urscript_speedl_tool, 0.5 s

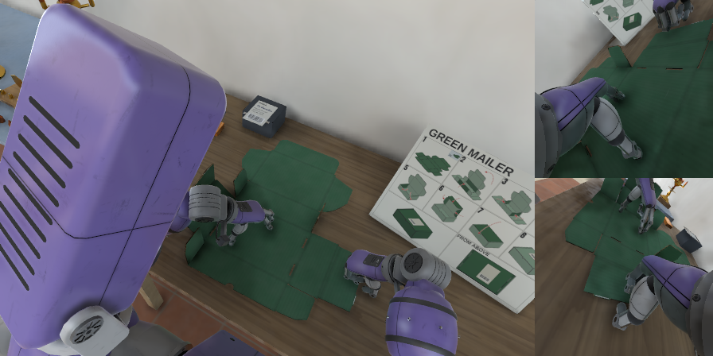R 270 782 312, 6 100 -4, -75 7 66, 5, tips 16 19 107, 20 36 72, 6 44 75, -10 40 66. L 4 773 443, 2 100 2, -87 3 -50, 96, tips 15 12 122, 24 -104 125, 6 -107 125, -10 -40 66. Base. Camera 788, 5 77 64, 100 -6 0

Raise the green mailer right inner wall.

speedl(in_tool([0.008, 0.030, 0.021, 0.00, 0.00, 0.00]), a=5) # right
rq_move(241) # right
set_thumb([0.000, 0.000, 0.000]) # right
set_index([0.000, 0.000, 0.000]) # right
set_middle([0.000, 0.000, 0.000]) # right
set_ring([0.000, 0.000, 0.000]) # right
speedl(in_tool([0.000, 0.000, 0.000, 0.00, 0.00, 0.00]), a=5) # left
rq_move(22) # left
set_thumb([0.000, 0.000, 0.000]) # left
set_index([0.000, 0.000, 0.000]) # left
set_middle([0.000, 0.000, 0.000]) # left
set_ring([0.000, 0.000, 0.000]) # left
set_base([0.000, 0.000, -0.002])
